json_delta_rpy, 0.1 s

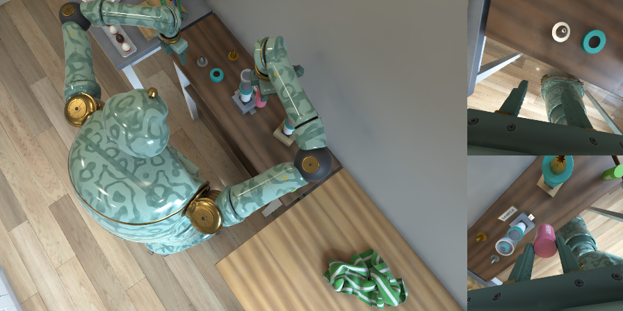R 472 -136 304, 0 0 -100, -68 -73 0, 37. L 463 242 148, 0 1 -100, -9 -100 -1, 56. Base. Camera 56 -340 1203, 21 16 -96, 62 -79 0

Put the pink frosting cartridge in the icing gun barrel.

{"right": {"position": {"x": 11.3, "y": 18.8, "z": 4.7}, "grip": 0.32}}
